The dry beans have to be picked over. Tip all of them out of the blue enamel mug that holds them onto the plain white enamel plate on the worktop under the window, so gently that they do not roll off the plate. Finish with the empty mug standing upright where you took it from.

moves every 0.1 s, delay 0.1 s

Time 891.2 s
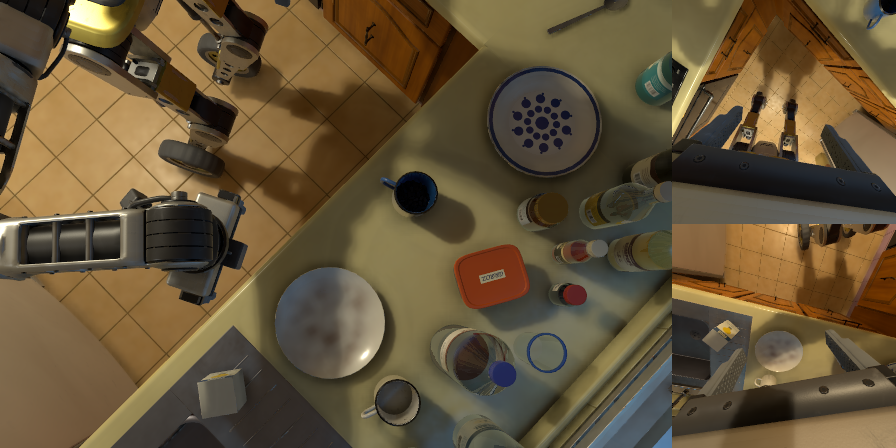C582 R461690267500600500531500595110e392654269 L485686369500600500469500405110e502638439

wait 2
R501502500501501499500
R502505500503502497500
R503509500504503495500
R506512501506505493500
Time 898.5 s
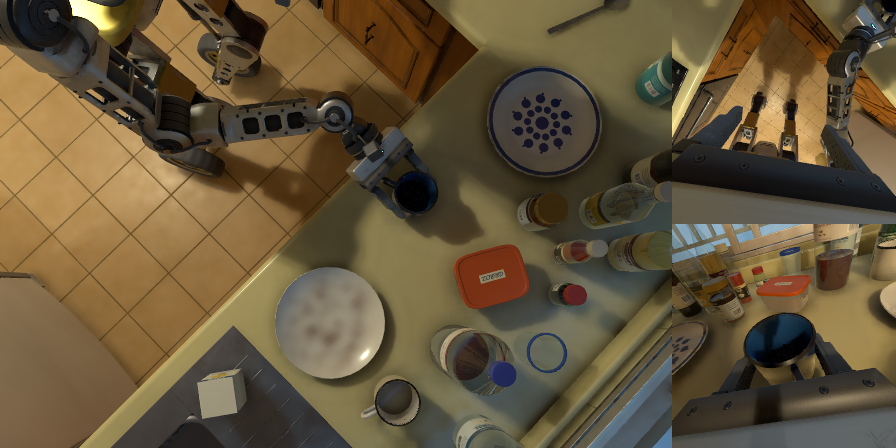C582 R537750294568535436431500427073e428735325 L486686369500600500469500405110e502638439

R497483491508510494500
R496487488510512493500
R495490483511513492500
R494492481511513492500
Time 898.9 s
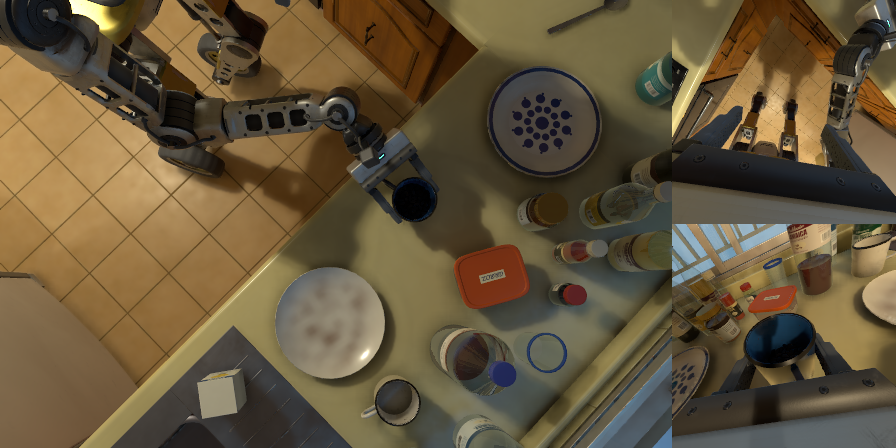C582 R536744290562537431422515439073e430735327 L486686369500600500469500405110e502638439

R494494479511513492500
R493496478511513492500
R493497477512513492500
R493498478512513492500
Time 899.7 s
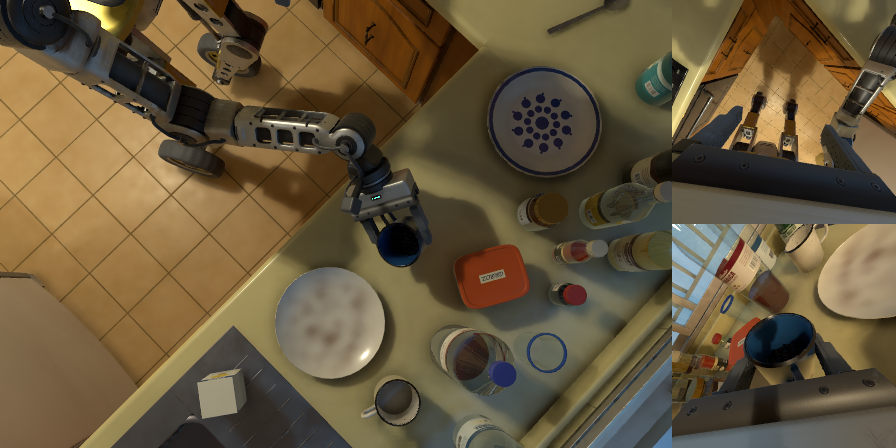C582 R530741271543550425414548483073e437731328 L486686369500600500469500405110e502638439

R493501478511513492500
R493501478511513492500
R493501478511513492500
R493501478511513492500e512490497
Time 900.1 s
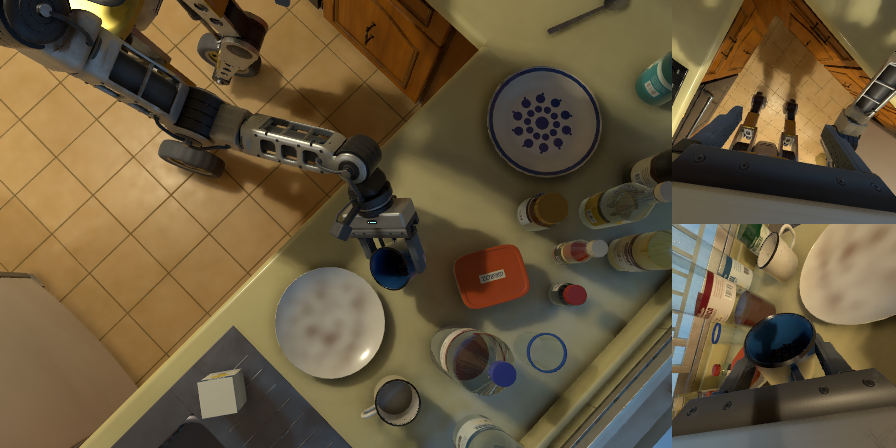C582 R527742262535557426420559508073e441728326 L486686369500600500469500405110e502638439

R493501478512513492500
R493501479512513492500
R493500478511513493500
R494501480510512493500
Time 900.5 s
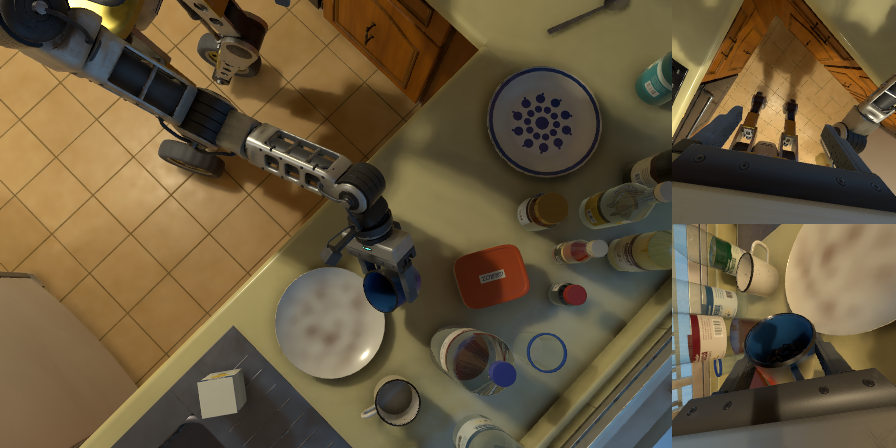C582 R524743252528566431431564534073e446724324 L485686369500600500469500405110e502638439

R495500485507509495500
R497500491504505497500
R499499496502502498500
R500500499501501499500
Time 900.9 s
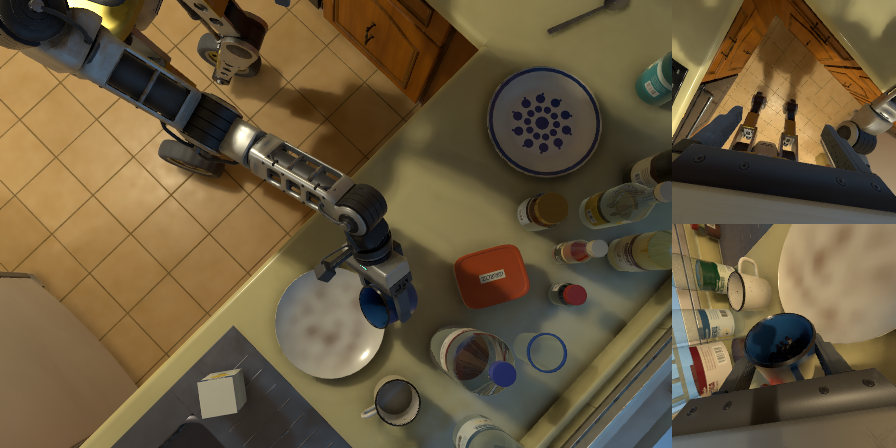C582 R522743247525571434440565547073e449720321 L485686369500600500469500405110e502638439

hold
hold
hold
hold
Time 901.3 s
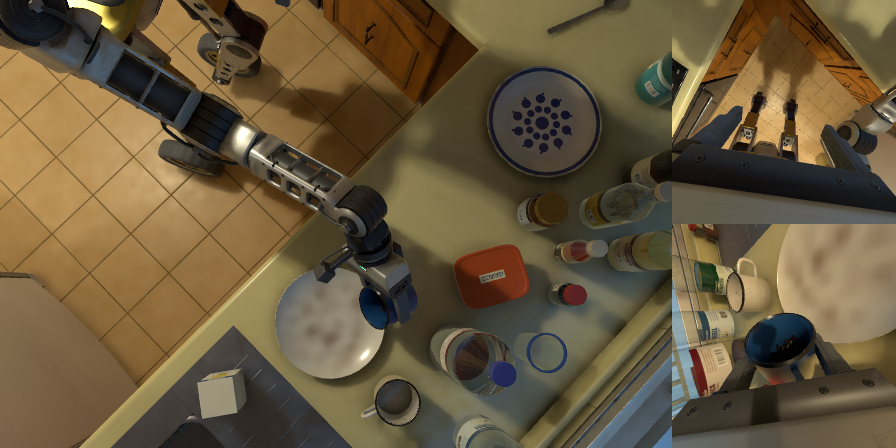C582 R522743247525571434441565548073e449720320 L486686369500600500469500405110e502638439

hold
hold
hold
hold
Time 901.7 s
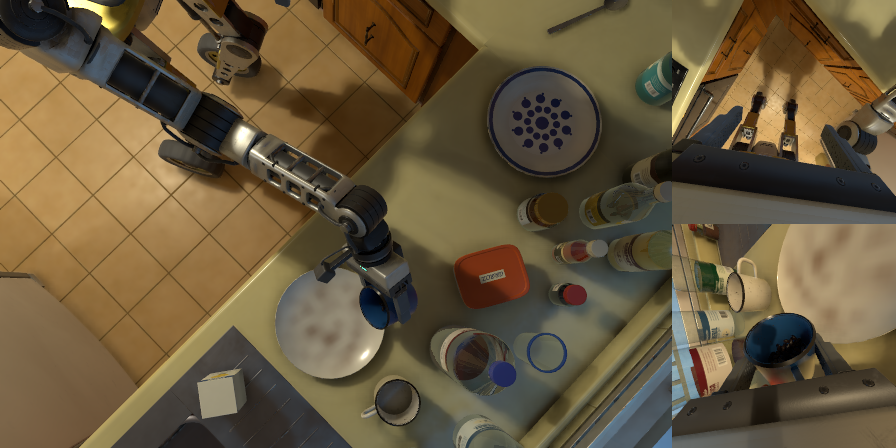C582 R522743247525571434441565548073e449720320 L486686369500600500469500405110e502638439

hold
R499500500501500497500
R499501500503500494500
R498504499506501490500
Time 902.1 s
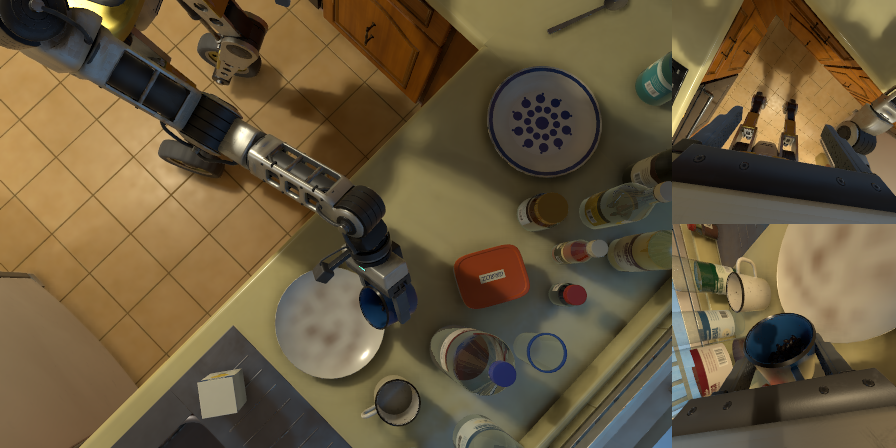C582 R522743247527571435442566549073e449720321 L486686369500600500469500405110e502638439

R498505499508501487500
R497505499509501485500
R497504499509501485500
R497502499509501485500
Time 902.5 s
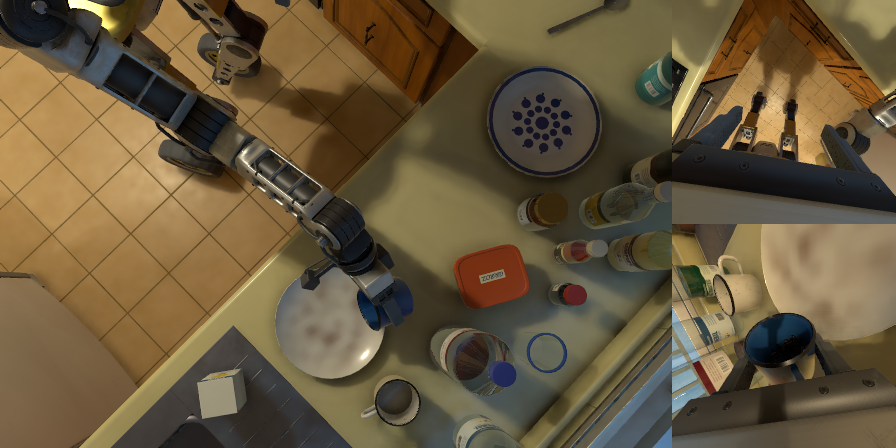C582 R521745246540572443456569557073e446723322 L485686369500600500469500405110e502638439

R496502500509500485500
R494500502510500484500
R492500504510500484500
R491499506509500485500
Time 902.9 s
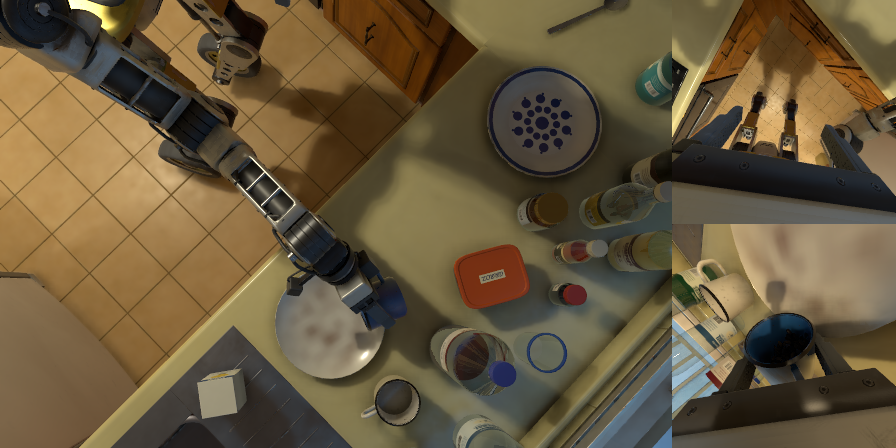C582 R519745247556568453473569567073e442727323 L485686369500600500469500405110e502638439

R489499508507500487500e490510512
R485499510507500490500
R481500510506499492500
R477500507504499495500
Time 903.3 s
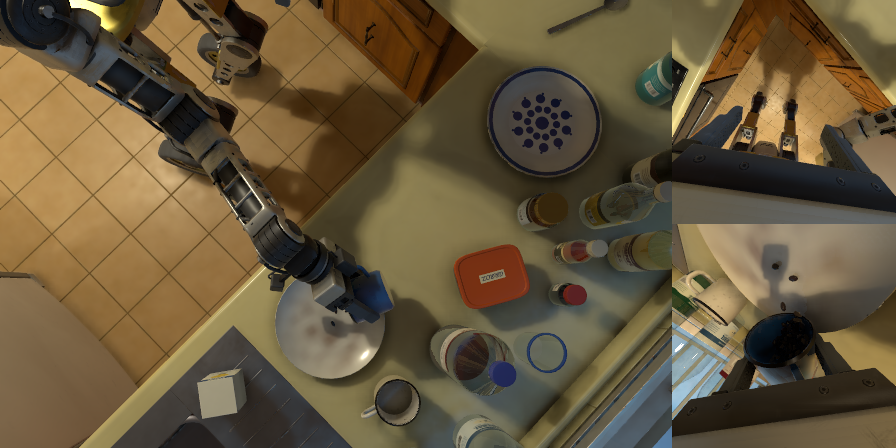C582 R514745250567562460484565575073e437731327 L486686369500600500469500405110e502638439

R474500503503500497500
R474500498
R475500492
R479500485e491502491
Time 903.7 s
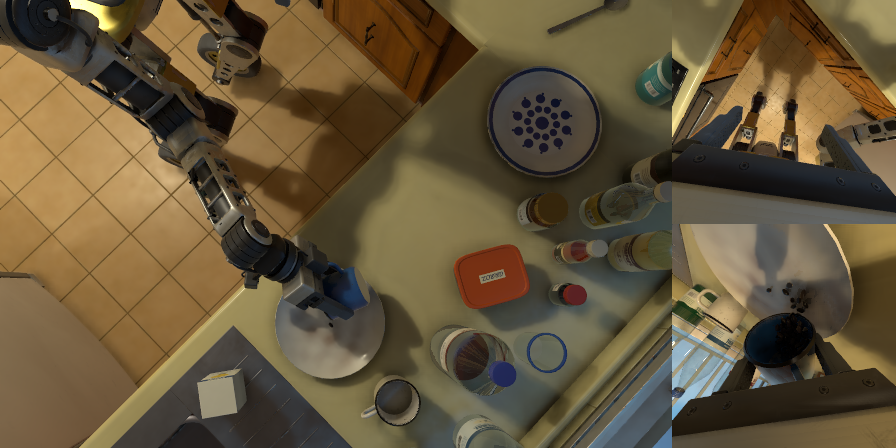C582 R503745251570561463487563577073e430736330 L485686369500600500469500405110e502638439

R483500480501500499500e495500487
R488499476e498497482
R494499475501500499500e500494479
R502499475502500499500e504491478
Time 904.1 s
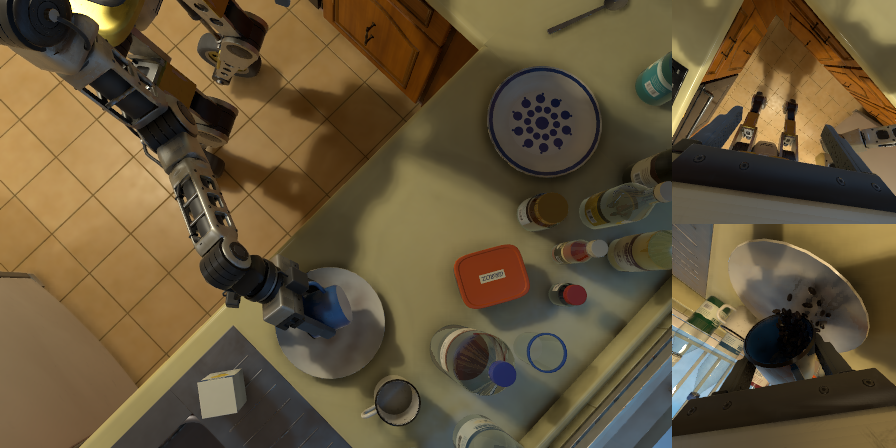C582 R497745242571560463487562577073e427736324 L485686369500600500469500405110e502638439

R508499476502500498500e507490478
R514499480502499497500e510489481
R518499484502499497500
R522498490503500497500
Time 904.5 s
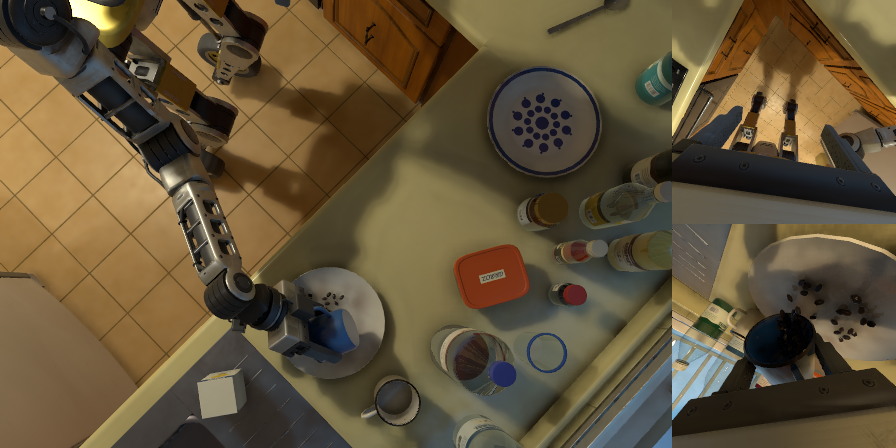C582 R501745233573559466488560579073e429732315 L485686369500600500469500405110e502638439

R525498497503500497500
R525498504503500496500
R522499510503499496500
R519499516503499496500
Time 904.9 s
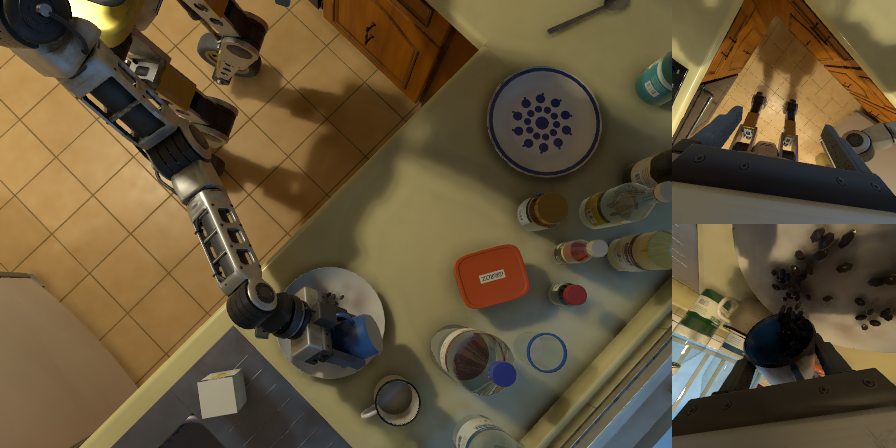C582 R511744232576557469491557582073e435727311 L486686369500600500469500405110e502638439

R515499521503499496500
R508498524503500497500e504505519
R501499525503500497500e501508521
R495499524502499497500e496510521
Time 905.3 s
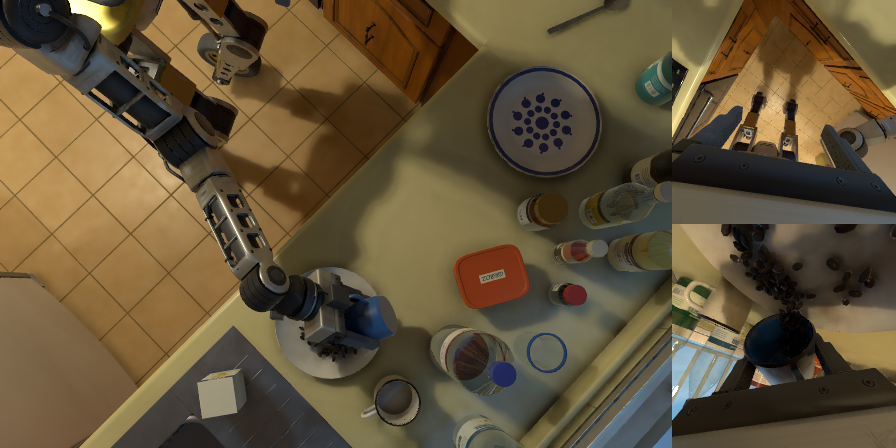C582 R516744241579554472493554584073e437728317 L486686369500600500469500405110e502638439

R489500523502499498500
R483499518
R478500514501500499500
R475500508501499499500
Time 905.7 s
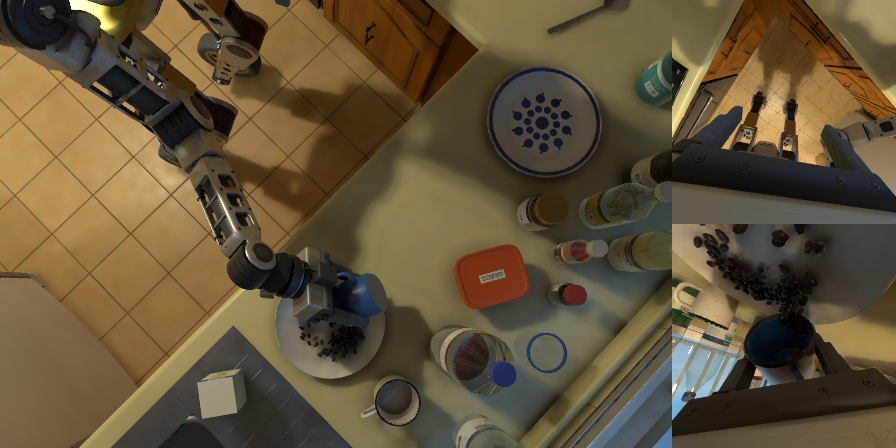C582 R511744250581553473494552585073e434732325 L485686369500600500469500405110e502638439

R474500502501499499500
R475499494
R476499487e491503493
R480500482e494500488
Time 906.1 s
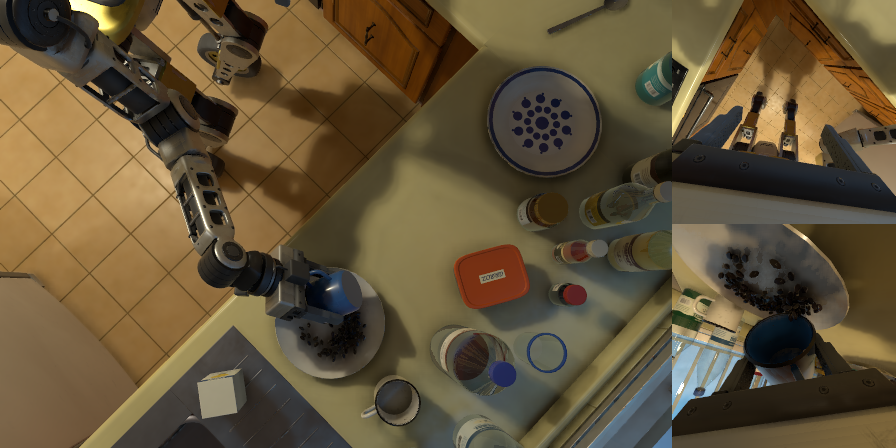C582 R500744250581552475494551586073e427736327 L485686369500600500469500405110e502638439

R485500479501500499500e496497484
R492499475
R498499474501500499500
R505499475501500498500
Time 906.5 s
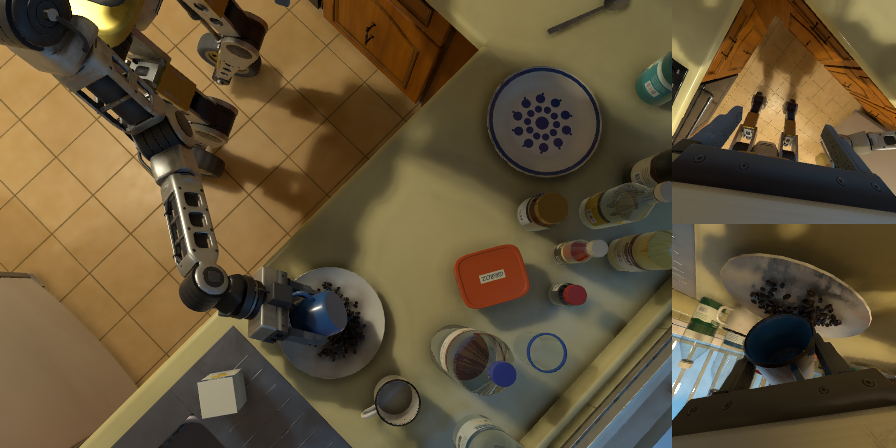C582 R494743240582552475494550586073e426735320 L485686369500600500469500405110e502638439

R511499478502500497500
R516499482502500497500
R520499487503499497500
R524499494503499497500
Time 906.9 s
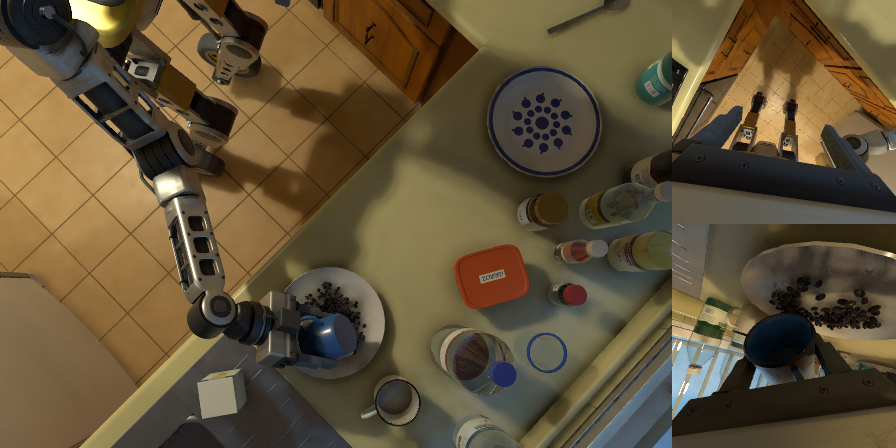C582 R500743231584549477496548588073e428730311 L485686369500600500469500405110e502638439

R525498500503499497500
R524497507503499496500
R520496512504499495500
R516497518504499495500e510501512
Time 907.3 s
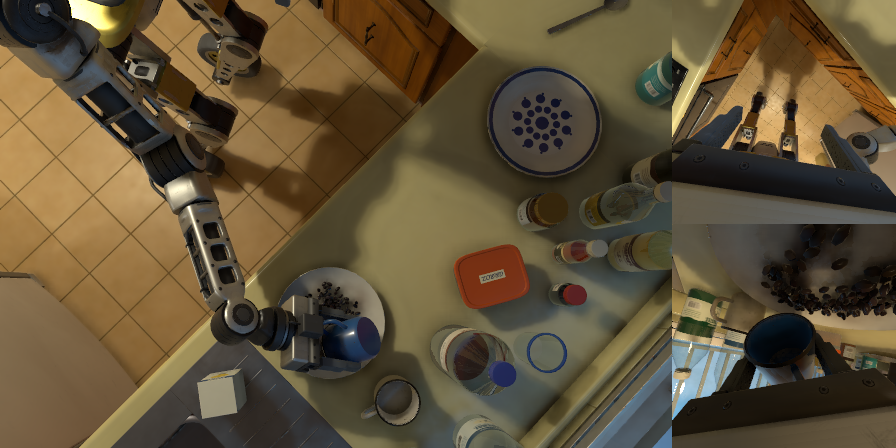C582 R510742232587546481497544590073e433726308 L486686369500600500469500405110e502638439

R511496520503499496500e508504515
R506496519503499497500e504505515
R502497516502499497500
R500497510501499498500
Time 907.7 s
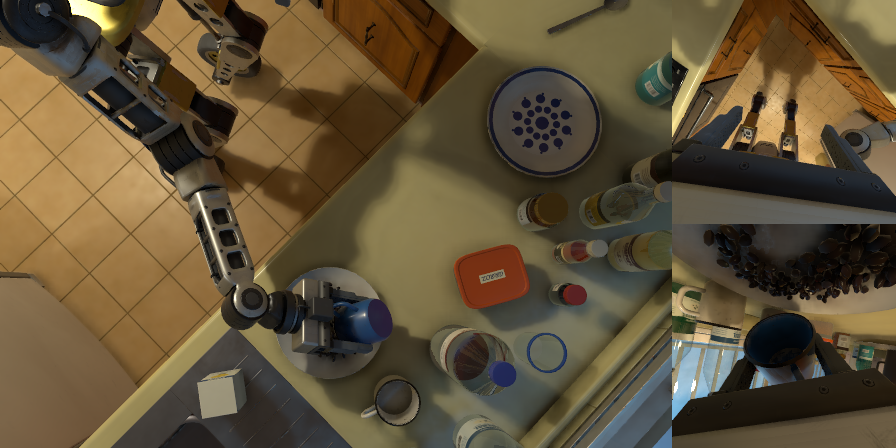C582 R514741240590542484498539592073e436727314 L486686369500600500469500405110e502638439

R499497506501499499500
hold
hold
hold
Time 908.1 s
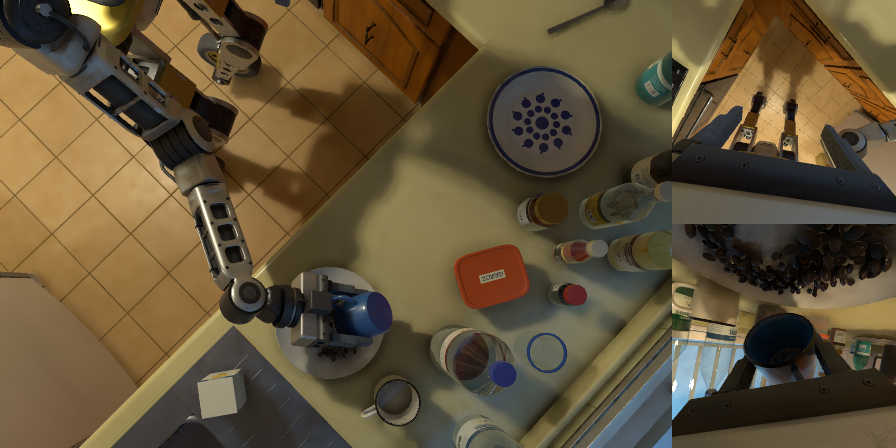C582 R514740242590540486498538592073e436728316 L485686369500600500469500405110e502638439

R500500500498499501500
R500499500495499502500
R500499501490497504500
R500499502486495506500
R501498502484494508500
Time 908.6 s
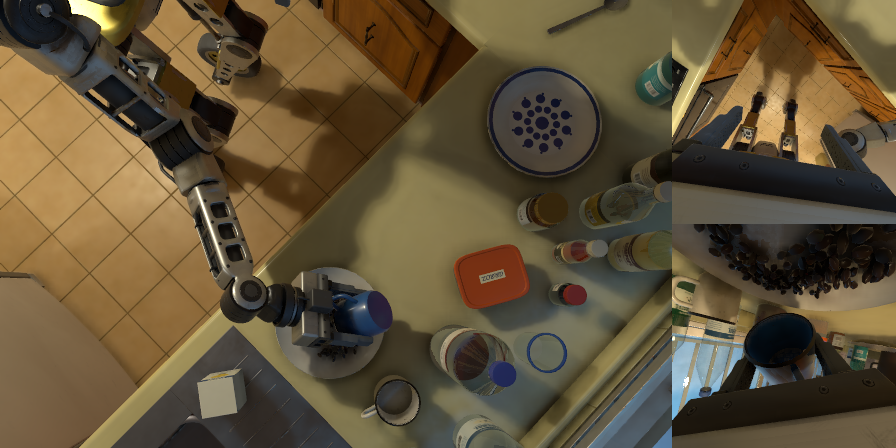C582 R514740242589542485494545589073e435729316 L485686369500600500469500405110e502638439

R502499504484494508500
R504499508483494508500
R504499511483495508500e498505507
R506499513483495508500e498505509
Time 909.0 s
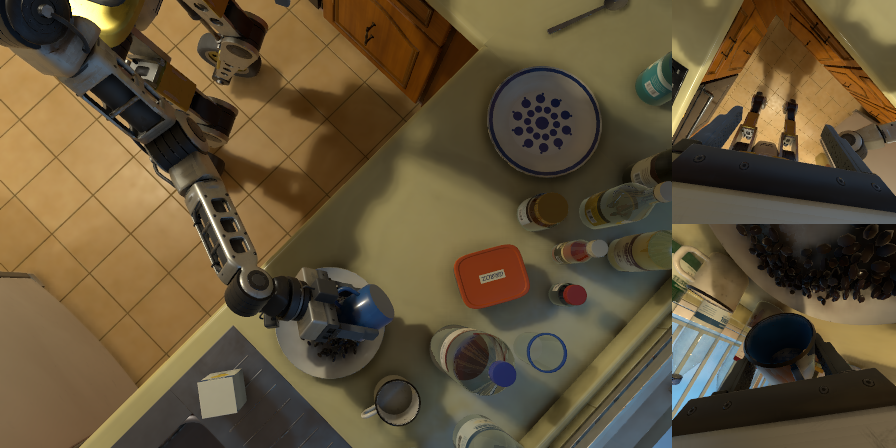C582 R515739244586548481480564575073e433730315 L485686369500600500469500405110e502638439

R507500515483494508500e497505509
R507500516483494508500
R507500518484494507500
R508501519484494507500
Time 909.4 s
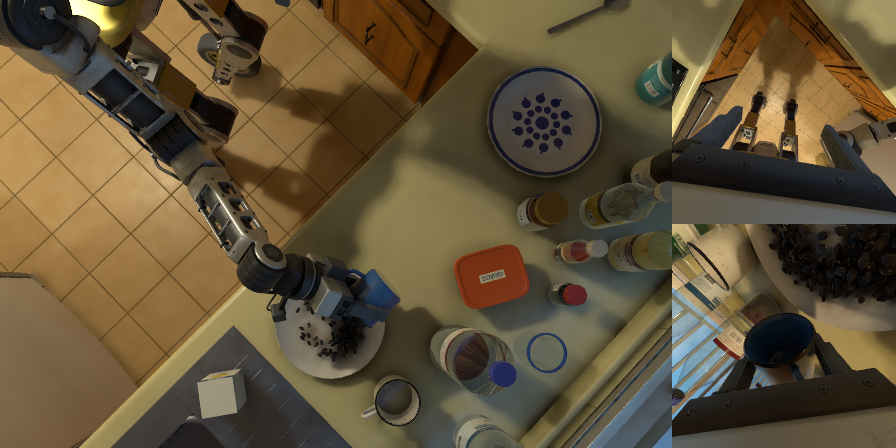C582 R517739250581553475466577554073e431732319 L485686369500600500469500405110e502638439

R509500518483494508500
R508501518483494508500
R508500518483494508500e498503509
R508501518484494508500e499503509
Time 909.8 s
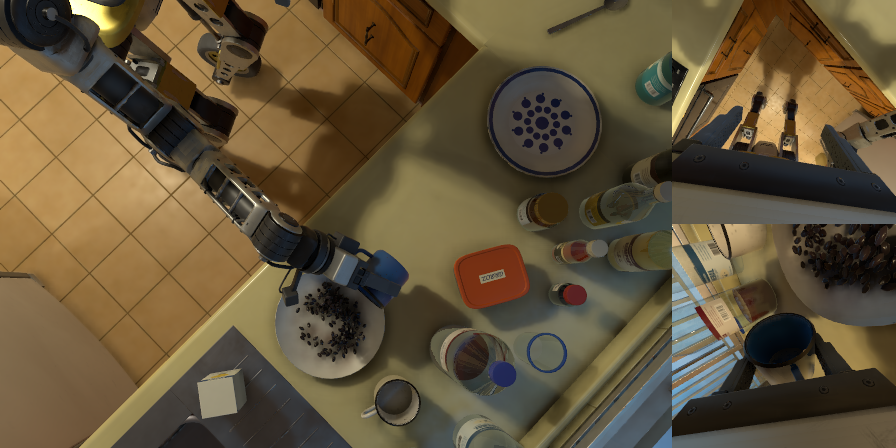C582 R521739258577555469453583531073e429734322 L485686369500600500469500405110e502638439

R508501518484494508500e498503508
R508502518483494508500
R508501518483494508500
R508502518484494507500
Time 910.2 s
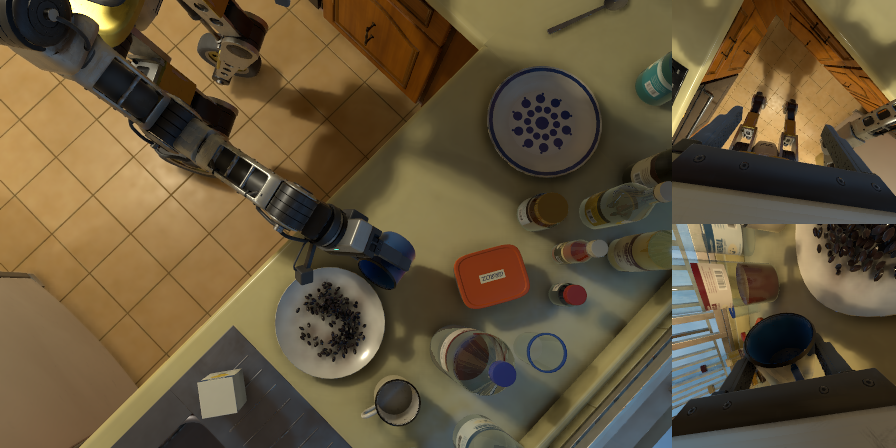C582 R524740266573556462441581506073e429735325 L485686369500600500469500405110e502638439

R508502518483494507500
R508502518483494508500
R508501518483494508500
R508503518484494508500e501501508
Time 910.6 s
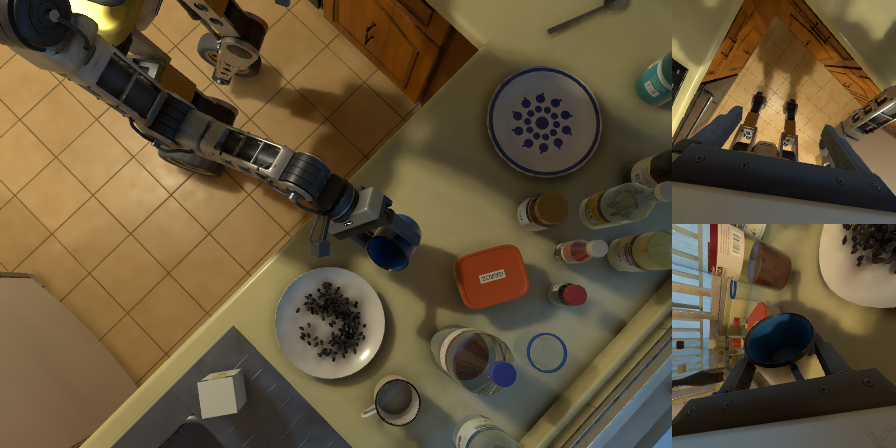C582 R528741273571554454433572481073e427736327 L485686369500600500469500405110e502638439

R508503518484495508500
R508503518483495508500
R508503518483494508500
R508504518483494508500
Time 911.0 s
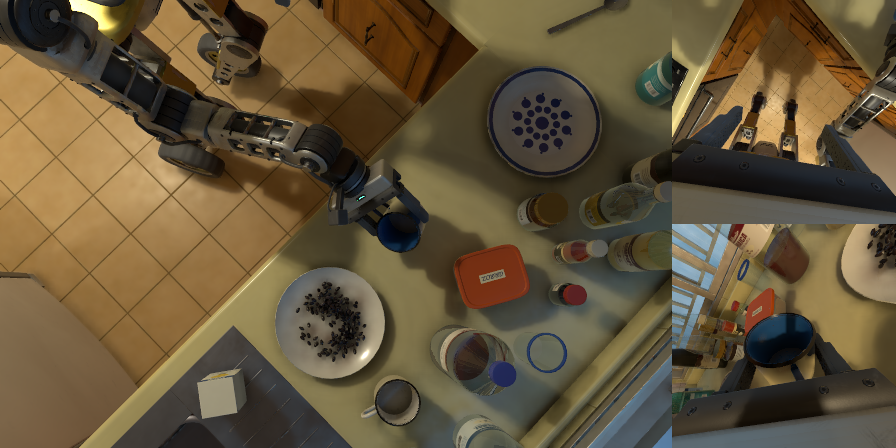C582 R531742281568550447428556459073e428736330 L486686369500600500469500405110e502638439

R508504517483494508500
R507505516484494508500
R506505514484494508500
R506506512483494507500
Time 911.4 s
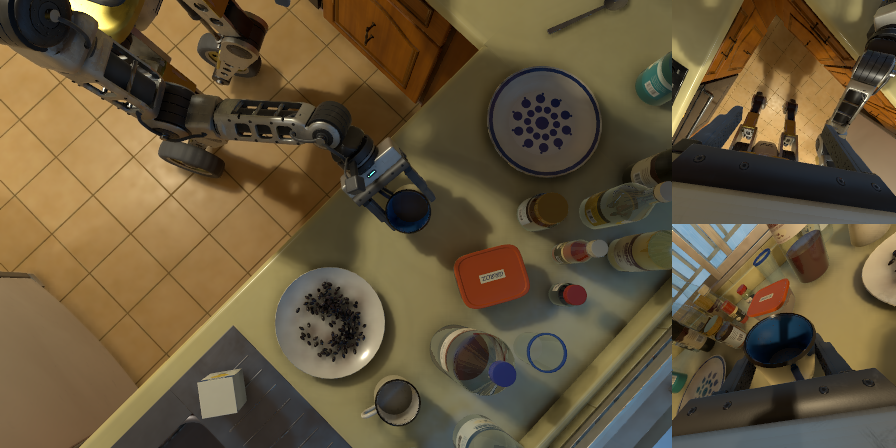C582 R534744288568544441426534442073e428737331 L485686369500600500469500405110e502638439

R506507510483494507500
R504509509484494508500
R503511508486495507500
R502513505490496505500
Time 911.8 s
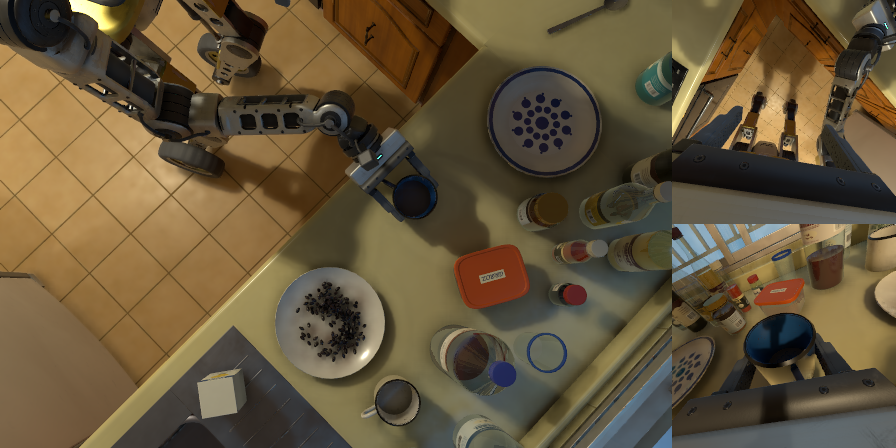C582 R537747293568537437430510430073e428736331 L485686369500600500469500405110e502638439

R501513502e499501504
R500509501e500501504
R500505501500500500500
hold
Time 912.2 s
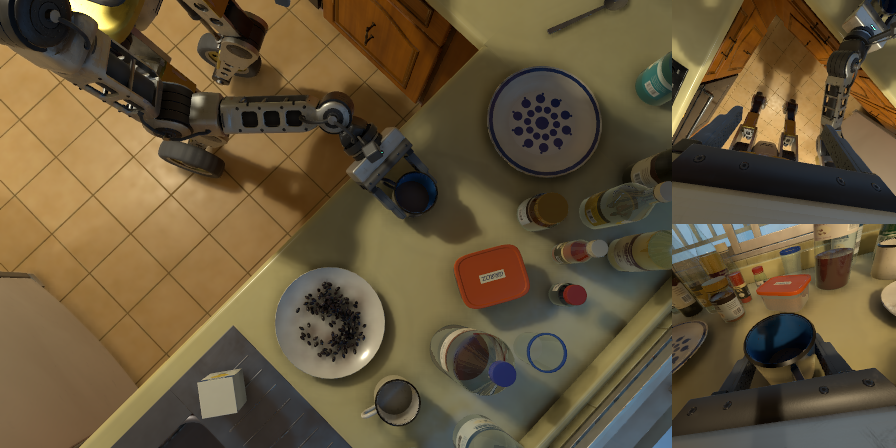C582 R537752295569535436432501427073e427737331 L485686369500600500469500405110e502638439

hold
hold
hold
R500500499500500500537
hold
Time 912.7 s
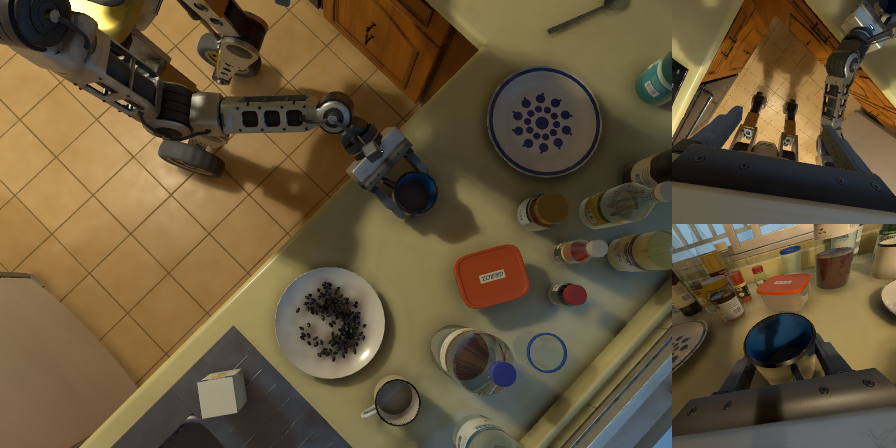C582 R537752295569534436432500427076e427737331 L485686369500600500469500405110e502638439

hold
hold
R499499502
R496498504
R490494510
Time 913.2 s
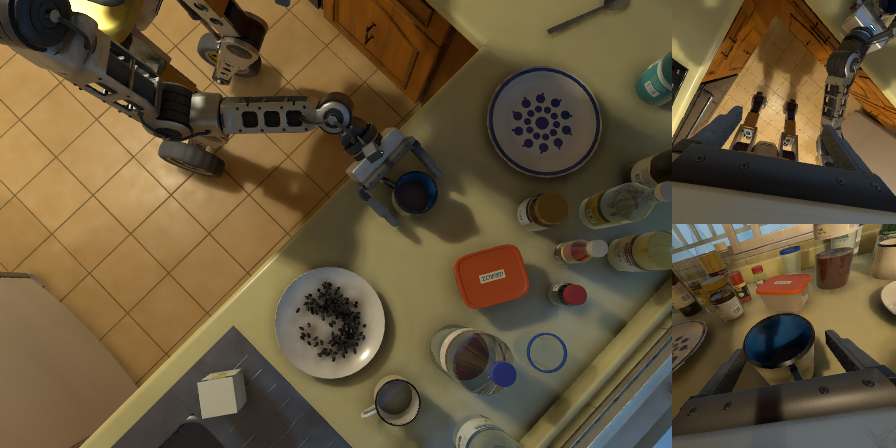C582 R537752295569534436432500427110e427737331 L485686369500600500469500405110e502638439

R481488517
R475483524
R472477527
R473474526
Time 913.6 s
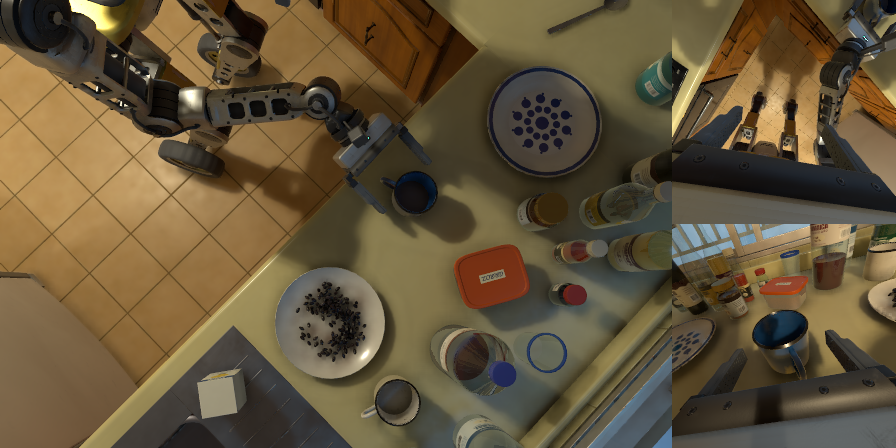C582 R530747301569534436432500427110e421739334 L485686369500600500469500405110e502638439

R475474523
R481478517
R489486510
R495494504
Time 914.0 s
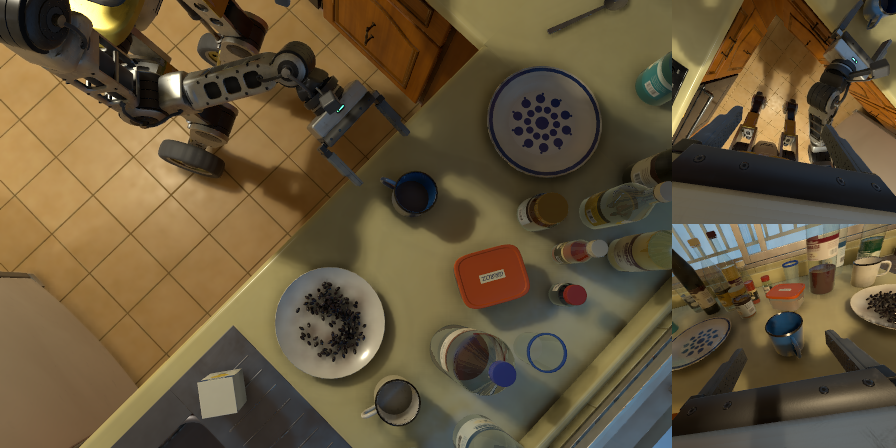C582 R520737311569534436432500427110e414741339 L485686369500600500469500405110e502638439

hold
hold
hold
hold
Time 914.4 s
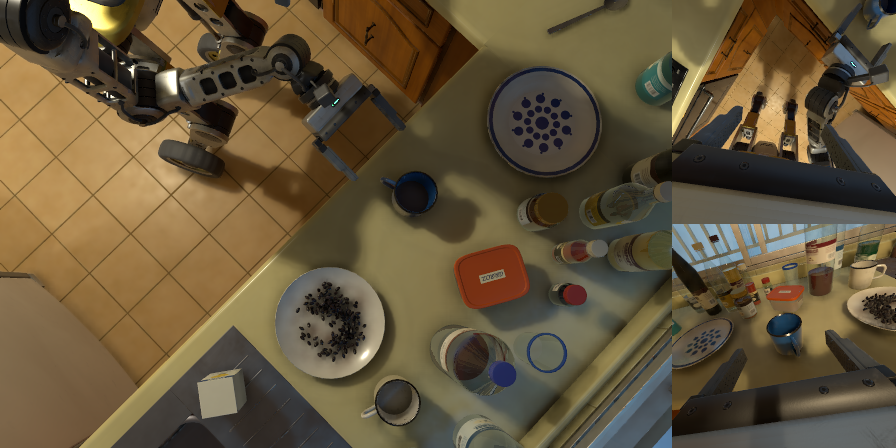C582 R518735312569534436432500427110e413742339 L485686369500600500469500405110e502638439

hold
hold
hold
hold
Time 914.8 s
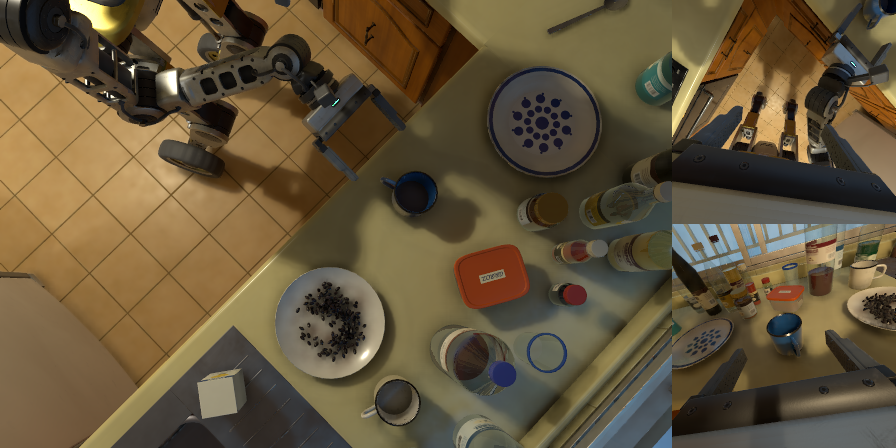C582 R518735312569534436432500427110e413742339 L485686369500600500469500405110e502638439

hold
hold
hold
hold
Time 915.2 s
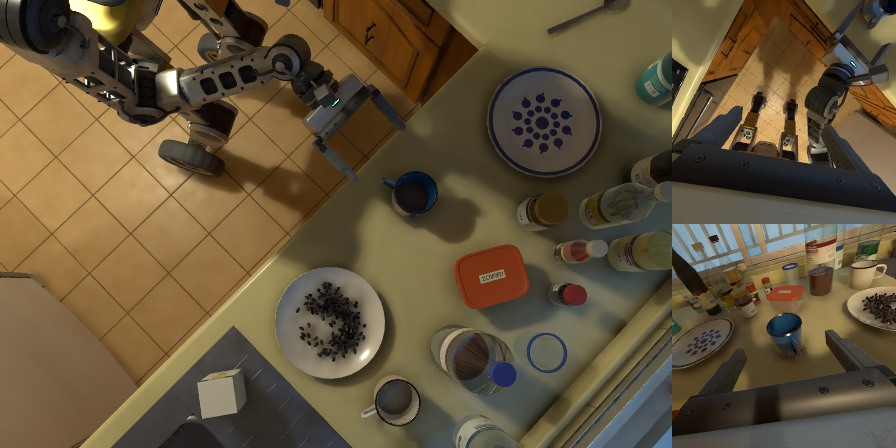C582 R518735312569534436432500427110e413742339 L485686369500600500469500405110e502638439

done
